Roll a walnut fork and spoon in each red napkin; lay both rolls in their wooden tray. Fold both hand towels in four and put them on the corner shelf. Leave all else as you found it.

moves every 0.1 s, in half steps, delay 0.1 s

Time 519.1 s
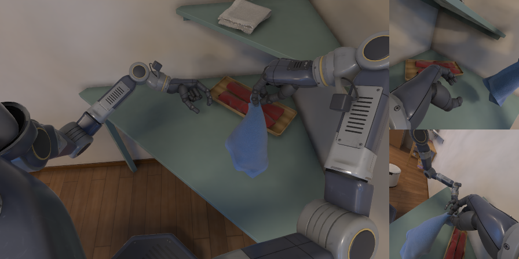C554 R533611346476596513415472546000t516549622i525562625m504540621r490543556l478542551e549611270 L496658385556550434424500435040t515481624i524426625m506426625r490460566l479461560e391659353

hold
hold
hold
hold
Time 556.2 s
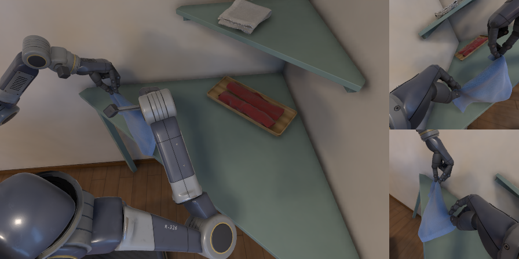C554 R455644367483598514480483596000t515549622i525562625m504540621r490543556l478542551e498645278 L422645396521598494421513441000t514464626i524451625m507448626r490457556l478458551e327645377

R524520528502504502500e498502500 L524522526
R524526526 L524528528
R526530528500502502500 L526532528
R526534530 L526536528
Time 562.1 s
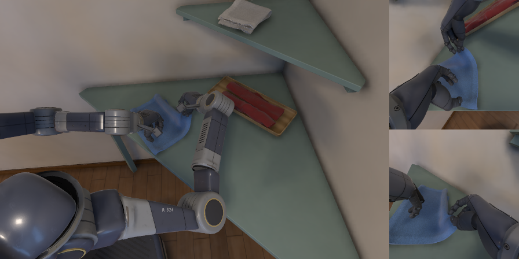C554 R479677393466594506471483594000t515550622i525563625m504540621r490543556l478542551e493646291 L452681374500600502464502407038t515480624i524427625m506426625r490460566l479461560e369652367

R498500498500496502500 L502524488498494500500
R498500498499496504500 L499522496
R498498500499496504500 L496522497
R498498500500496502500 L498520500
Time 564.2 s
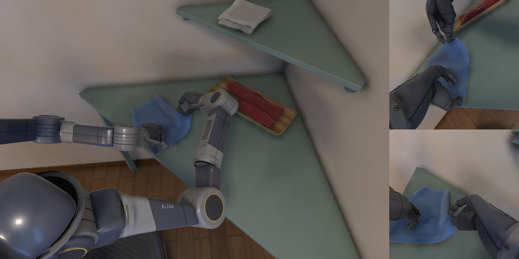C554 R479677393462592504466482592000t515550622i525563625m504540621r490543556l478542551e493646293 L453694369501600502470502405038t514480624i524427625m506427625r490460566l479461560e369656362

Lt501500500
R498500502
L496508499
L496506499
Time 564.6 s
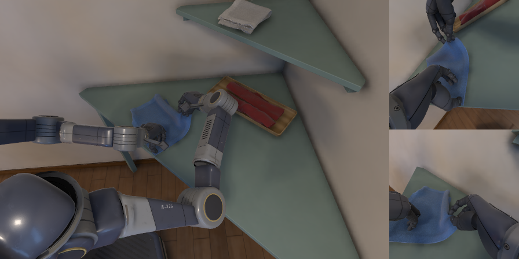C554 R478677393462592504466482592000t515550622i525563625m504540621r490543556l478542551e493645294 L453694369501600502470502405038t514480624i524427625m506427625r490460566l479461560e369656362

hold
Lt501495500i500505500m500505500
hold
L496506497t500495500i500505500m500505500
Lt500496500i500505500m500505500
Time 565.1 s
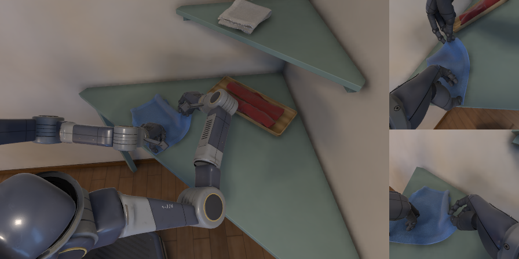C554 R479677393462592504466482592000t515550622i525563625m504540621r490543556l478542551e493645294 L453694369501600502470502405032t515478624i524431625m506430625r490460566l479461560e369656362

Lt500496500i500505500m500505500
Lt500496500i500505500m500505500
Lt500495500i500506500m500505500
Lt500495500i500506500m500505500
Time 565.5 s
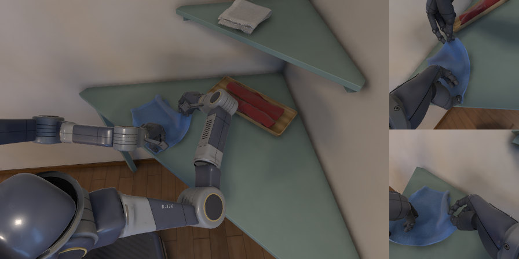C554 R479677393462592504466482592000t515550622i525563625m504540621r490543556l478542551e493645294 L453694369501600502470502405025t515475624i524435626m506435625r490460566l479461560e369656362

Lt500495500i500506500m500505500
Lt501495500i500506500m500505500
L496508497t501494500i500507500m500505500
Lt501494500i500507500m500505500
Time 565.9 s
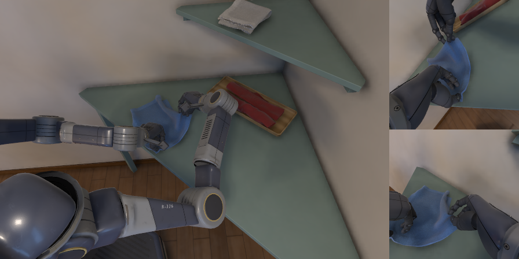C554 R479677393462592504466482592000t515550622i525563625m504540621r490543556l478542551e493645294 L453694369501600502470502405014t514471625i524442626m506441625r490460566l479461560e369656362

Lt500494500i500508499m500505500
Lt500493499i500508498m500505500
Lt500493499i499507498m500505500
L496506499t501493500m500505500
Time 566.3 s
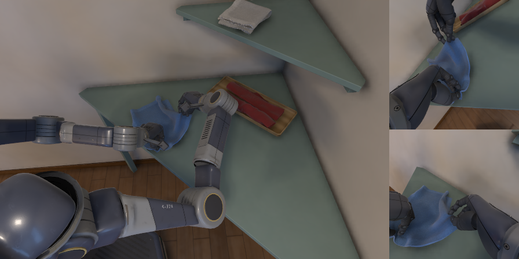C554 R479677393462592504466482592000t515550622i525563625m504540621r490543556l478542551e493645294 L453694369501600502470502405004t514466625i525449626m506446625r490460566l479461560e369656362

L496506499t501494500m500505500
Lt501497499i499500500m500501499
Lt502488496i498505498m499505497r500500499l500500499
Lt503480492i497509496m499509495r500500497l500500497
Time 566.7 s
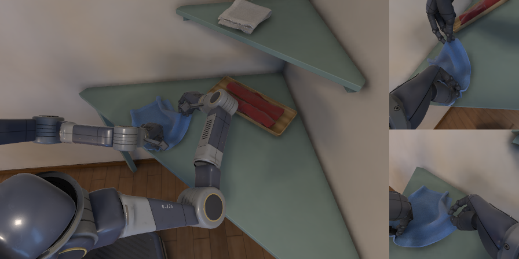C554 R479677393462592504466482592000t515550622i525563625m504540621r490543556l478542551e493645294 L453694369501600502470502405000t514463625i524452625m507450625r490460566l479461559e369656362

Lt504475490i497511495m499511495
L496506499r500500497
Lt503480492r500500497l501499498
L498506498i496507497l501499498
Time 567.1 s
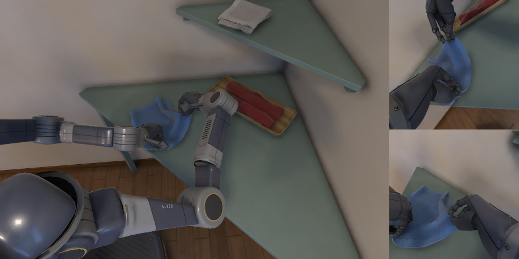C554 R479677393462592504466482592000t515550622i525563625m504540621r490543556l478542551e493645294 L453694369501600502470502405000t515459624i525455624m508453624r490460562l479461557e369656362

Lr500500497l501499498
Lr500500497l500500498
L498508500i496508496l500500498
Lr500499498l500500498
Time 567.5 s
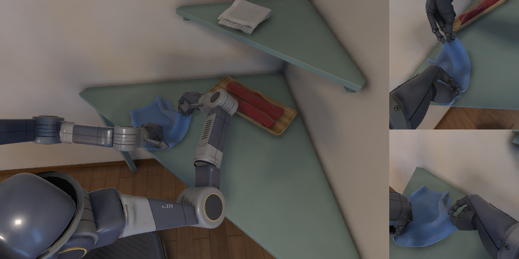C554 R479677393462592504466482592000t515550622i525563625m504540621r490543556l478542551e493645294 L453694369501600502470502405000t515459624i523455624m507453624r490460559l479460554e369656362

Lr500499498l500499498
hold
Lt503479491r499499499
Ll500499499
Lr499498499
Lt503480492m498508496
Lt502489496i500503499m499501498r500500502l500501501
Lt501503499i502490501m499490501r500501503l501502505
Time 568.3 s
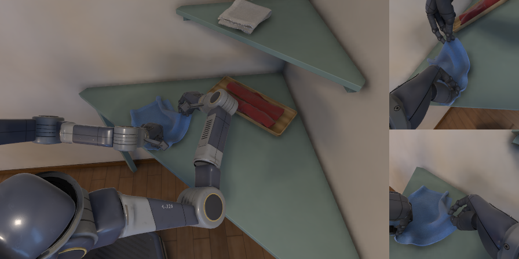C554 R479677393462592504466482592000t515550622i525563625m504540621r490543556l478542551e493645294 L453694369501600502470502405000t514459624i521453624m507453624r490458556l478458551e369656362

Lt500511500i502484501m499486501r500501506l501502507
Lt501513501i502484501m500485501r500501505l501502506
Lt501514501i501483500m499485501l500501504
Lt501512501i501486500m499487501r500500502
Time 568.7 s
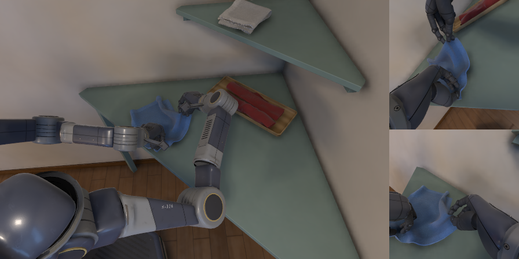C554 R479677393462592504466482592000t515550622i525563625m504540621r490543556l478542551e493645294 L453694369501600502470502405010t515466623i523442625m507440624r490459562l479461558e369656362

Lt500510501i501489500m499490501r500500502
L496506497i501491501m499492502r500500503
Lt500496500i500500501m500501500r500500502
Lt501487498i499506500m500507499r500500498l501499498
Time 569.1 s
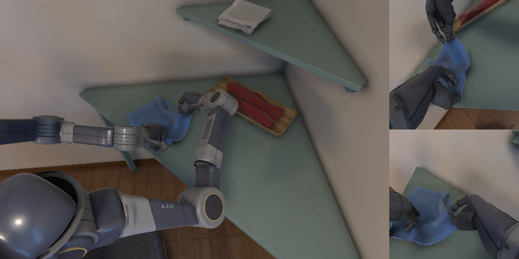C554 R479677393462592504466482592000t515550622i525563625m504540621r490543556l478542551e493645294 L453694369501600502470502405025t515471623i524431624m506431624r490459565l478461559e369656362

Lt502479494i499511498m500512497
Li499510498r500500497l501499497
L496504497t501490497r500500497l501500498
Lt500499500i500502500m500501500l500500498
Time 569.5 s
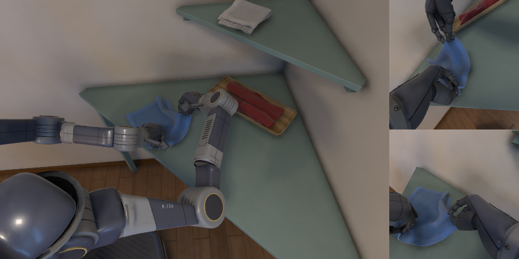C554 R479677393462592504466482592000t515550622i525563625m504540621r490543556l478542551e493645294 L453694370501600502470502405000t517453619i523439623m506441622r490459563l479460556e369656362

Lt500503502i500501500m500499501r500500497l500500498
Lt499506503i500500501m501498502l500500498
Lt500503502i500501501m500499502r500499497l500499498
L496504497t500494498i499505499m500503499l500499498
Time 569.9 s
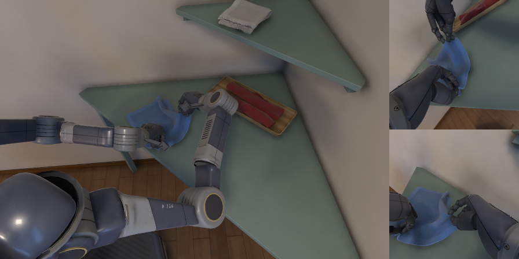C554 R479677393462592504466482592000t515550622i525563625m504540621r490543556l478542551e493645294 L453694369501600502470502405001t516456621i523439624m506441623r490459560l479460554e369656362

L496506497t501489496i499507498m500506498r500499498l500499498
Lt501489496i499507498m500506498r500499498l500499498
hold
L496506497i499506498m500503499r500499499
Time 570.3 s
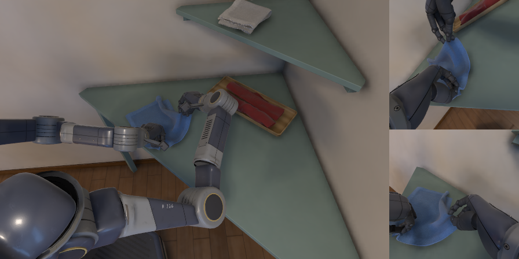C554 R479677393462592504466482592000t515550622i525563625m504540621r490543556l478542551e493645294 L453694369501600502470502405000t516450619i523442624m506445622r490458557l478458552e369656362

Lt501494497i499506498m500503499
Lm500504499
hold
Li500506498
L494508497t501493497
hold
Li499506498
hold
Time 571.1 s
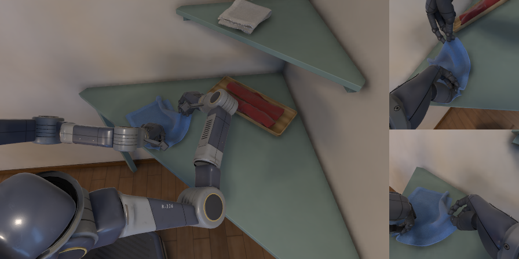C554 R479677393462592504466482592000t515550622i525563625m504540621r490543556l478542551e493645294 L453694370501600502470503405000t517450619i523443624m506446622r490458556l478458551e369656362

Li498507498
L498498500500500500500
L496496497
L496494497i499507498m500504499
L496488497500500502500t501493497
L498482498
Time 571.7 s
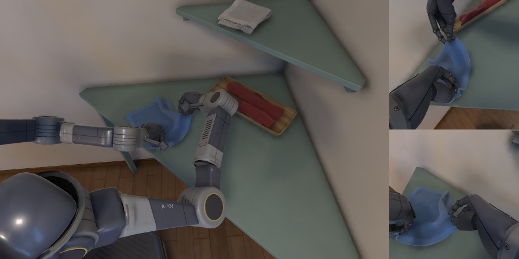C554 R479677393462592504466482592000t515550622i525563625m504540621r490543556l478542551e493646294 L453694369501600502470503405000t517449619i523443624m506446623r490458556l478458551e369656362

L498480498t501492497i499507498
L498484500m499504498
L498490500r499499499
Lt498512504i500499500m500497502r500500502l501501502
